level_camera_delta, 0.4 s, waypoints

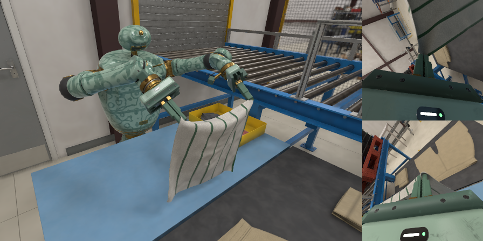R 7 260 510, 65 49 -59, -76 45 -46, 2. L 255 263 703, 43 49 -76, 31 71 63, 2. Base. Camera 655, 1 46 89, 100 -3 0

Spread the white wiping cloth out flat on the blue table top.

R500500500500500500503 L500500499500500500503 B500500500
